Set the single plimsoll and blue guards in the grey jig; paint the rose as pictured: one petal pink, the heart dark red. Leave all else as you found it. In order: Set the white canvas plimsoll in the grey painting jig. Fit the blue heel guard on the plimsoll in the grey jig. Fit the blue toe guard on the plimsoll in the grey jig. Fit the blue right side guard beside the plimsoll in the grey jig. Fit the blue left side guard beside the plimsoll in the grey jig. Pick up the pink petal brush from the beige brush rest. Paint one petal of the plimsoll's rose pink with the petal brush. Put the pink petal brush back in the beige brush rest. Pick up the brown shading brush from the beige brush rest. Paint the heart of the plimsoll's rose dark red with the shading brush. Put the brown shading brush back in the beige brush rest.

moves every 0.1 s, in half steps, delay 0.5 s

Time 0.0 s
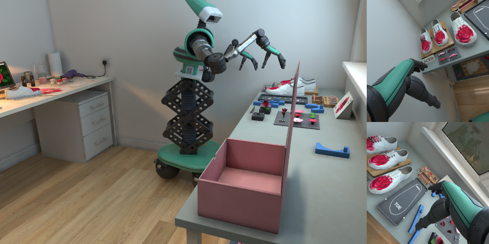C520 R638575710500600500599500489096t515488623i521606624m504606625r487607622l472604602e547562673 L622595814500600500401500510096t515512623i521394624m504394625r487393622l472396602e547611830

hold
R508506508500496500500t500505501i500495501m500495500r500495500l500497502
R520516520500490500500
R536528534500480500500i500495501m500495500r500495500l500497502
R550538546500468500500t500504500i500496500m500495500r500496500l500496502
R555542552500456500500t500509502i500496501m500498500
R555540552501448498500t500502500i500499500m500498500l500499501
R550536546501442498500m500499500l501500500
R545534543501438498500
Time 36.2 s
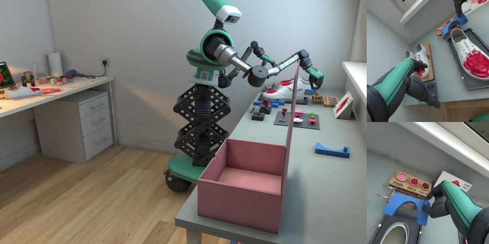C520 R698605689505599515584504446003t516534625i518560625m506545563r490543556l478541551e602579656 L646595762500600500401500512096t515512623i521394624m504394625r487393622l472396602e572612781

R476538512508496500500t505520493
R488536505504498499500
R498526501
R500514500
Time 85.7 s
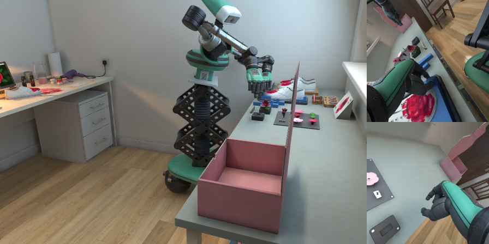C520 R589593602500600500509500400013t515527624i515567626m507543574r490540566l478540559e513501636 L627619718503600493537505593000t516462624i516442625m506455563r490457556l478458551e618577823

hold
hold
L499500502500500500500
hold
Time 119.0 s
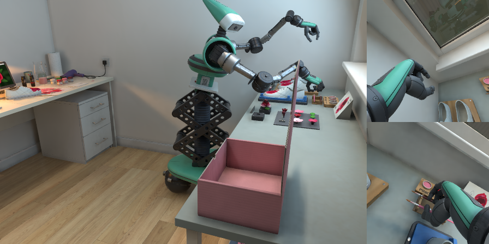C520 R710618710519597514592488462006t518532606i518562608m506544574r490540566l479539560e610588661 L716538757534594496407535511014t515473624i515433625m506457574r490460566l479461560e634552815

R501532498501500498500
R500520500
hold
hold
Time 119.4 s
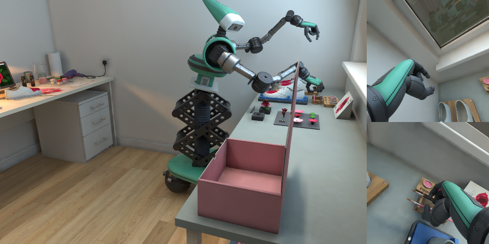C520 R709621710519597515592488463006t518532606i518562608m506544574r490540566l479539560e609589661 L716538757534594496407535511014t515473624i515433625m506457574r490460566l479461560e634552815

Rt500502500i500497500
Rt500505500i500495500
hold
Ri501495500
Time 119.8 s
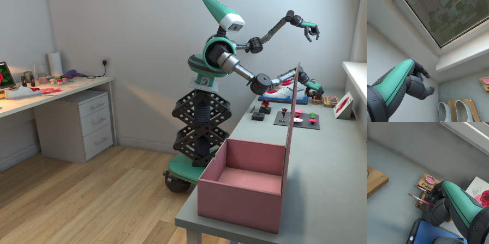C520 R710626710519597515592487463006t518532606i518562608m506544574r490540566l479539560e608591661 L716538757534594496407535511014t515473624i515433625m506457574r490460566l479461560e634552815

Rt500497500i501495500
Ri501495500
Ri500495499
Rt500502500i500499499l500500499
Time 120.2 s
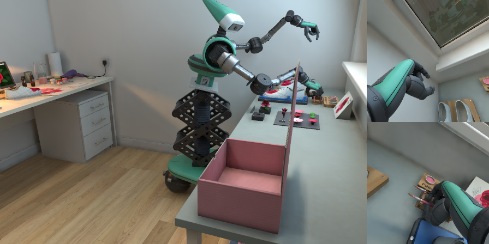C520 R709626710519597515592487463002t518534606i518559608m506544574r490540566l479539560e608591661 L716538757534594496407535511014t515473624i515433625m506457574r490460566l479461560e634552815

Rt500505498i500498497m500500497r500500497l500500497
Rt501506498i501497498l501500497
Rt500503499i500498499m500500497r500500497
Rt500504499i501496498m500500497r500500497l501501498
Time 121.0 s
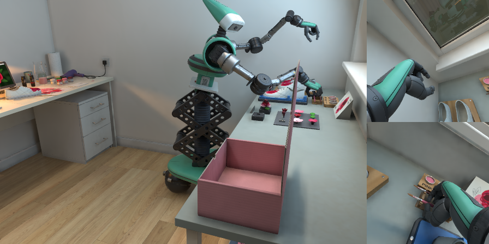C520 R709626710519597515592487463000t518535605i519553607m506544571r490540563l479539557e608591661 L716538757534594496407535511014t515473624i515433625m506457574r490460566l479461560e634552815

R500482500m500500497r500501497l500501498e505488495
R502462499498498499500m500500497l500501498
R516452486487496501500
R532452473473494501500
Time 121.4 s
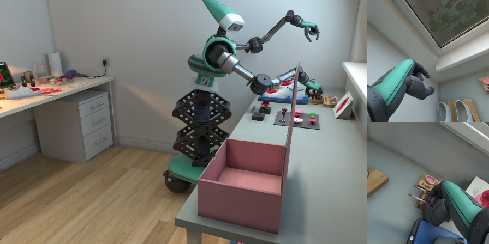C520 R709626710519597515592487463000t518536606i520553608m506544568r490540561l479539555e608591661 L716538757534594496407535511014t515473624i515433625m506457574r490460566l479461560e634552815

R543460472461490500500m500501499r500501499l500501499
R544468474451488499500
R539472477445488496500
R536474483444488492500i501494496r499501499
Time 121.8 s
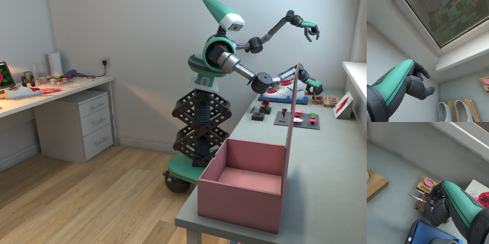C520 R710621709519597514592487464000t518536606i519553608m507544564r490541557l478541552e609589661 L716538757534594496407535511014t515473624i515433625m506457574r490460566l479461560e634552815

R533478486447488490500
R533482486449488489500
R531488483456488488500
R529496483464490488500e507488514
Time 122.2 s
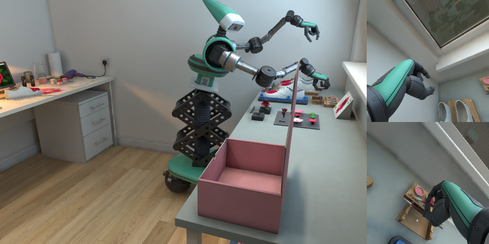C520 R719613702519597485595478476000t518536606i519553608m507545563r490542557l478542551e615581665 L716538757534594496407535511014t515473624i515433625m506457574r490460566l479461560e634552815

R526506486474494489500
R520512487484496492500
R510510492491496496500
hold
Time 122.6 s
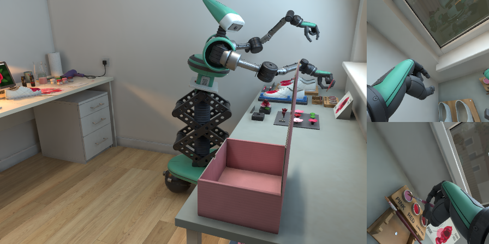C520 R726609698528583452594466496000t518536606i519553608m507545563r490542556l478542551e619576672 L716538757534594496407535511014t515473624i515433625m506457574r490460566l479461560e634552815

hold
hold
R500510500
R498520499502502501500
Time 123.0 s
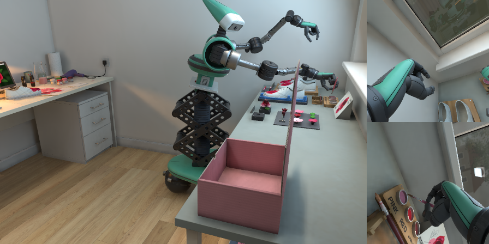C520 R732609694536572440591460507000t518536606i519553608m507545563r490542556l478542551e620574675 L716538757534594496407535511014t515473624i515433625m506457574r490460566l479461560e634552815

R498524499
R498524499
R501524498
R500520500
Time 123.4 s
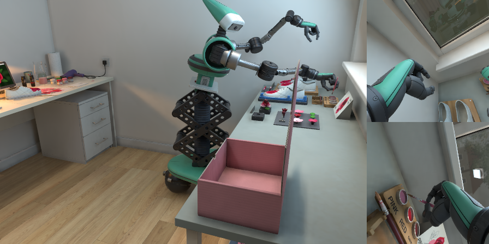C520 R732610694537571440591460508000t518536606i519553608m507545563r490542556l478542551e620575675 L716538757534594496407535511014t515473624i515433625m506457574r490460566l479461560e634552815

hold
hold
hold
hold
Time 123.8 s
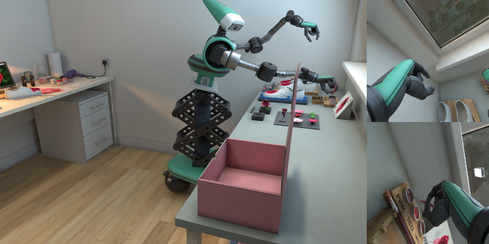C520 R732615694536572440591460507000t518536606i519553608m507545563r490542556l478542551e619576676 L716538757534594496407535511014t515473624i515433625m506457574r490460566l479461560e634552815

R500500500
hold
hold
R498480499
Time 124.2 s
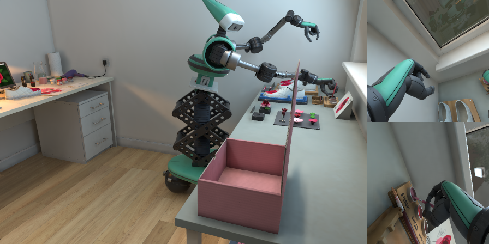C520 R732617694536572440591460507000t518536606i519553608m507545563r490542556l478542551e619577677 L716538757534594496407535511014t515473624i515433625m506457574r490460566l479461560e634552815

R496460501498500499500
R482448506
R461448515495498503500
R433456528490490514500e491488446
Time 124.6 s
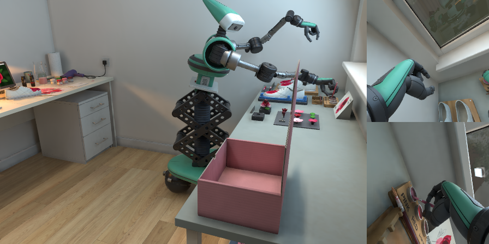C520 R732617694536572440591460507000t518536606i519553608m507545563r490542556l478542551e619577678 L716538757534594496407535511014t515473624i515433625m506457574r490460566l479461560e634552815

R409468540483484525500e490488446
R405480547475478533500e493486463
R414486550469476537500e500484484
R430488548465474538500
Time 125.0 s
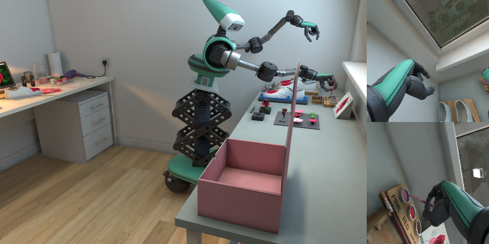C520 R729609695536571440591460507000t518536606i519553608m507545563r490542556l478542551e619576674 L716538757534594496407535511014t515473624i515433625m506457574r490460566l479461560e634552815

R440492548465472538500
R446494548464472536500
R446498548462474533500
R442502549461474531500
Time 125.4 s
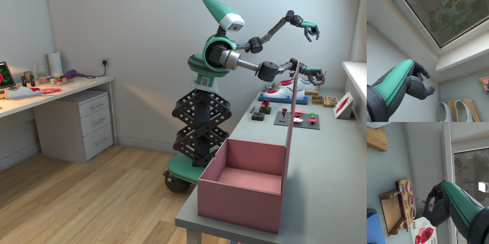C520 R712603703532568434595478524000t518536606i519553608m507545563r490542556l478542551e617574664 L716538757534594496407535511014t515473624i515433625m506457574r490460566l479461560e634552815

R437504552459472529500
R426506555458472526500e512484534
R415508554458474524500e511486538
R406512552463478521500e507496537
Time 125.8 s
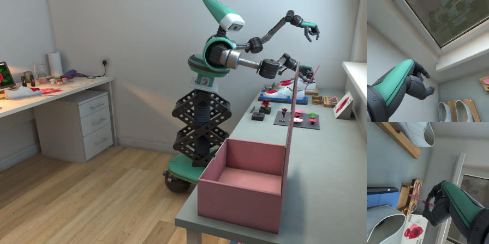C520 R699601713530558424589511544000t518536606i519553608m507545563r490542556l478542551e619570665 L716538757534594496407535511014t515473624i515433625m506457574r490460566l479461560e634552815

R400512548469482517500e505504536
R407512538479488511500e503508530
R421510525486492507500
R442510509
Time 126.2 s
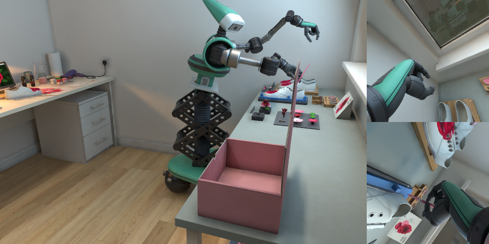C520 R685602723537540416574543552000t518536606i519553608m507545563r490542556l478542551e621567672 L716538757534594496407535511014t515473624i515433625m506457574r490460566l479461560e634552815

R461508500498500501500
R480504497
hold
hold
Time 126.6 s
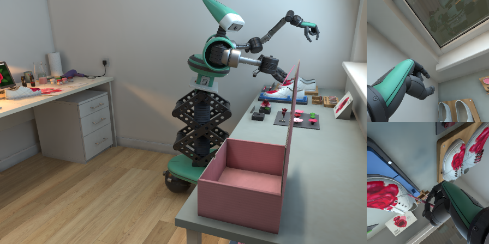C520 R666604732544526414562560551000t518536606i519553608m507545563r490542556l478542551e622567679 L716538757534594496407535511014t515473624i515433625m506457574r490460566l479461560e634552815

Rt501505499i501493496r500501500
R501500498
R507498487502502501500
R517498475
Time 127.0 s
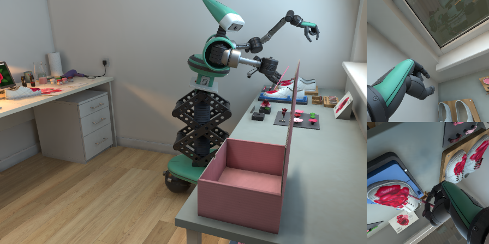C520 R659605732545525414561562550000t518536606i519553608m507545563r490542556l478542551e622569679 L716538757534594496407535511014t515473624i515433625m506457574r490460566l479461560e634552815

R518502472501500502500
R513504474
R509504480500500500500
R508504486
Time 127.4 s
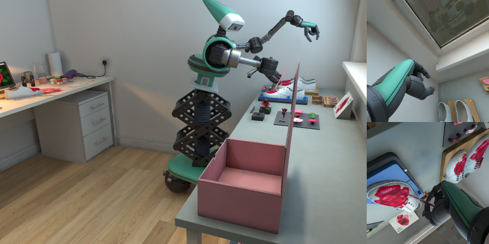C520 R659605732545525414561562550000t518536606i519553608m507545563r490543556l478542551e622569679 L716538757534594496407535511014t515473624i515433625m506457574r490460566l479461560e634552815

R506506493
R504506501t501504498i501496496
R498508508493500502500t501502499i500497498m500500501r500500501l501499501
R495508511488500505500m500500503r500499502l501499502
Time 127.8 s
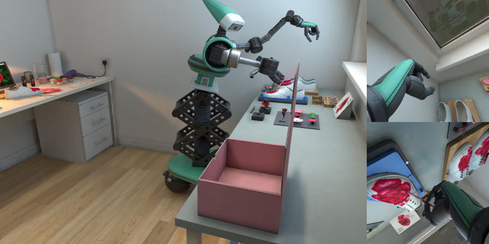C520 R662605727544526414560562550000t518535607i519553608m507545563r490543556l478542551e621569674 L716538757534594496407535511014t515473624i515433625m506457574r490460566l479461560e634552815

R500504506r500499503
R508498500m500499503l500499502
R504500501496500501500
R496506507491500504500
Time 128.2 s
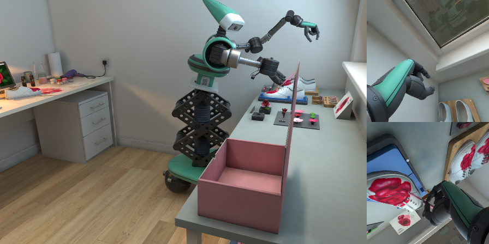C520 R663607726544526414560562550000t518535607i519553608m507545563r490543556l478542551e621569673 L716538757534594496407535511014t515473624i515433625m506457574r490460566l479461560e634552815

R489508510491500504500
R490504506 L499500502
R498498499500500500500
R508494494505500497500
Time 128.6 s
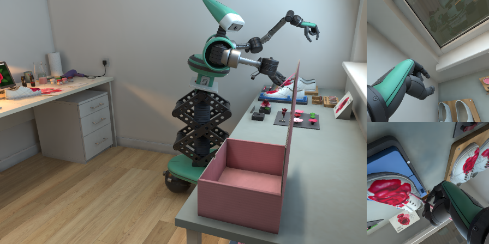C520 R664607727543523413559566546000t518535607i519553608m507544566r490542559l478540554e621569676 L716538757534594496407535511014t515473624i515433625m506457574r490460566l479461560e634552815

R512496495
R511500499498500501500
R502504507491500504500
R493508511488502505500
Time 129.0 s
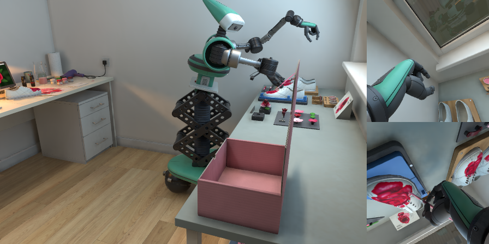C520 R662608728543519412558570543000t518535607i519553608m507544567r490542559l478540554e622570679 L716538757534594496407535511014t515473624i515433625m506457574r490460566l479461560e634552815

R485508509491502504500
R486504505495500503500
R491500502
hold
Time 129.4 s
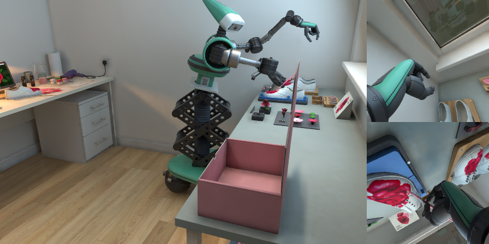C520 R664608728543519412558569543000t518535607i519553608m507544567r490542559l478540554e622569678 L716538757534594496407535511014t515473624i515433625m506457574r490460566l479461560e634552815

hold
hold
R495498511e503490513
R486494521e507480522
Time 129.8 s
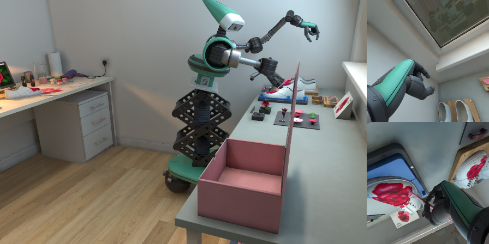C520 R662609729542515410556573538000t518535607i519553608m507544567r490542559l478540554e622570682 L716538757534594496407535511014t515473624i515433625m506457574r490460566l479461560e634552815

R472488520507498496500e508474510
R463486509514498493500e505474489
R459484499518498494500e503474482
R463486500516498494500t500502499e502476484
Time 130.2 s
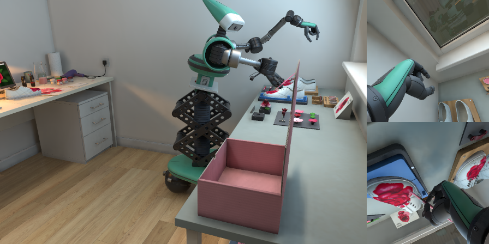C520 R662609729542515410556573539000t518535607i519553608m507544567r490542559l478540554e622570682 L716538757534594496407535511014t515473624i515433625m506457574r490460566l479461560e634552815

R477492500509500496500e502488492
hold
hold
R500500500500500500500
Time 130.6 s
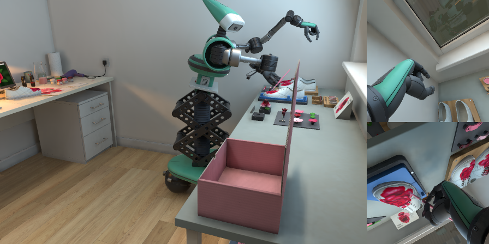C520 R656607733543520412558569544000t518535607i519553608m507544567r490542559l478540554e623565683 L716538757534594496407535511014t515473624i515433625m506457574r490460566l479461560e634552815

R499500502498500501500
R504502501488500505500e502486517
R508504500479500509500e505476528
R513506491484500506500e504474516
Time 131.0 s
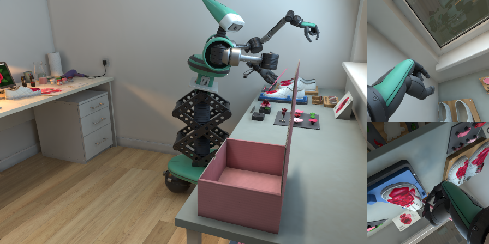C520 R652606733544524414559565548000t518535607i519553608m507544567r490542559l478540554e623562681 L716538757534594496407535511014t515473624i515433625m506457574r490460566l479461560e634552815

R510506484e501480496
R509502480e499480487
R507502483e501482490
hold
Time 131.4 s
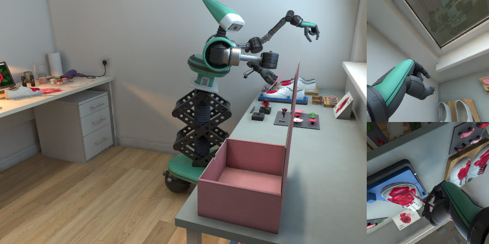C520 R653606733544520412557569544000t518535607i519553608m507544567r490542559l478540554e624561683 L716538757534594496407535511014t515473624i515433625m506457574r490460566l479461560e634552815

R501500498
R504500499502500501500
R509500498504500499500
R513502499
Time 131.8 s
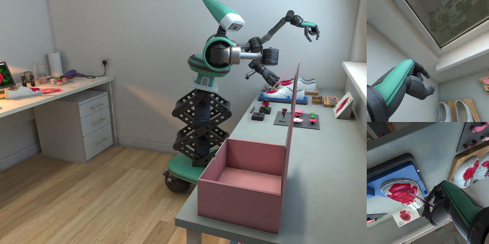C520 R655607730543517411556572541000t518535607i519553608m507544567r490542559l478540554e624556684 L716538757534594496407535511014t515473624i515433625m506457574r490460566l479461560e634551815

R512504501
R514506504
R514506504498500499500
R513502499
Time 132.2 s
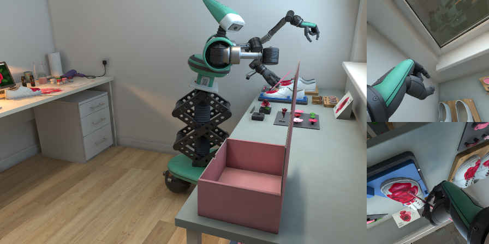C520 R656607729543518412556572542000t518535607i519553608m507544567r490542559l478540554e624555683 L716538757534594496407535511014t515473624i515433625m506457574r490460566l479461560e634552815

R511500499498500501500
R507498498
hold
hold
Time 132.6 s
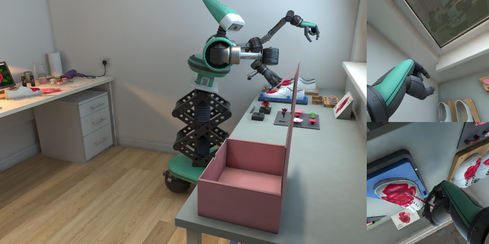C520 R659608729543518412556571542000t518535607i519553608m507544567r490542559l478540554e624556683 L716538757534594496407535511014t515473624i515433625m506457574r490460566l479461560e634552815

hold
R505496495507500496500
R508492492512500495500
R501496496505500497500
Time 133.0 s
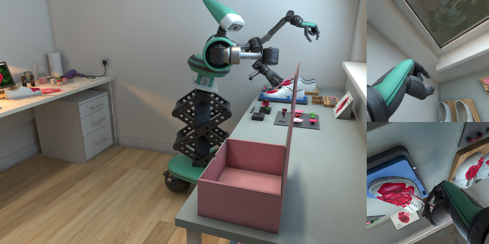C520 R661609729543517411556572541000t518535607i519553608m507544567r490542559l478540554e624556683 L716538757534594496407535511014t515473624i515433625m506457574r490460566l479461560e634552815

R488502505493500502500
R483504508
R484502506
R485502502
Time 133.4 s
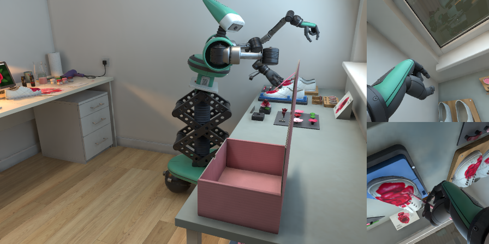C520 R661608729543519412557570543000t518535607i519553608m507544567r490542559l478540554e624556682 L716538757534594496407535511014t515473624i515433625m506457574r490460566l479461560e634552815

R485502502
R485502502
R484502504
hold
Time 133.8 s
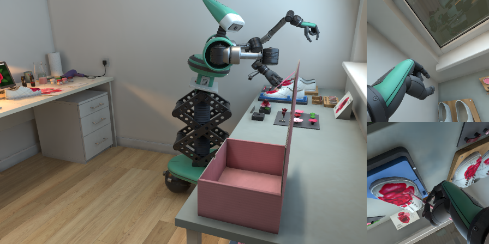C520 R659608729543518412556571542000t518535607i519553608m507544567r490542559l478540554e624556683 L716538757534594496407535511014t515473624i515433625m506457574r490460566l479461560e634552815

R496500501
Rt499503499m500500501
hold
R500500500498500501500
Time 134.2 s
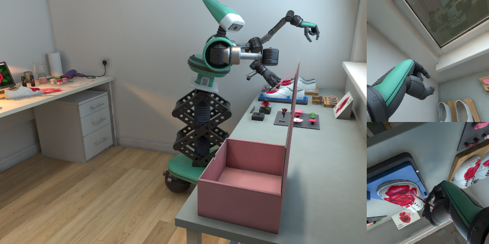C520 R656609730543518412556571542000t518535607i519553608m507544567r490542559l478540554e624557683 L716538757534594496407535511014t515473624i515433625m506457574r490460566l479461560e634552815

R505500503488500505500
R509502504480500507500
R510498501489498503500
R507494496502498499500
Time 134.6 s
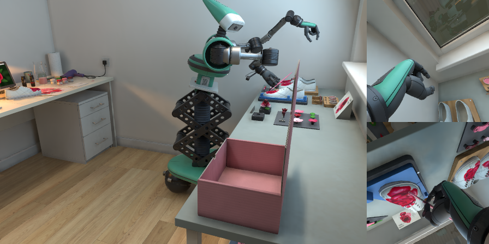C520 R656609730543518412556571542000t517535607i519553608m507543567r490542559l478540554e624557683 L716538757534594496407535511014t515473624i515433625m506457574r490460566l479461560e634552815

R495492495509500496500
R485496496511500497500
R491494494512498495500
R505492489514498493500e499486473
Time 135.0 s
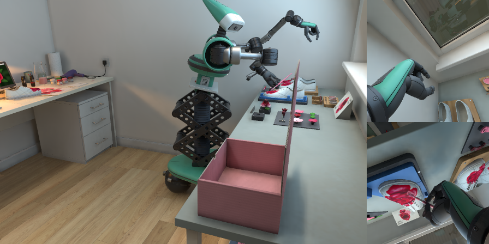C520 R657609731543511410554577535000t517535606i519553608m507543567r490542559l478540554e624557687 L716538757534594496407535511014t515473624i515433625m506457574r490460566l479461560e634552815

R499490489516498494500
R486492490518500494500
R490494491514500495500
R504496493507500496500
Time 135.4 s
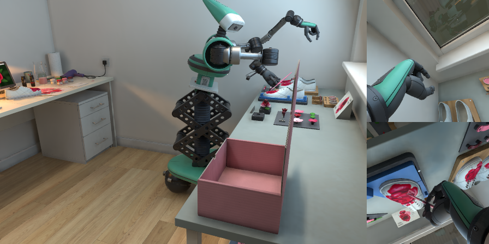C520 R656608729544516412555573541000t517535606i519553608m507543567r490542559l478540554e624557684 L716538757534594496407535511014t515473624i515433625m506457574r490460566l479461560e634552815

hold
hold
R500498500
hold
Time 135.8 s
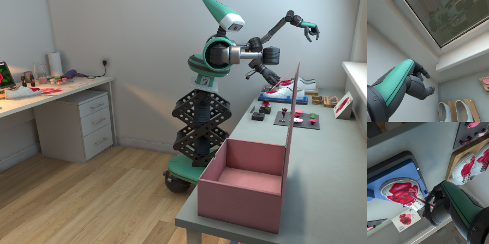C520 R655607728546525414558565549000t517535606i519553608m507543567r490542559l478540554e624555678 L716538757534594496407535511014t515473624i515433625m506457574r490460566l479461560e634552815

hold
hold
R491496518
R487490534
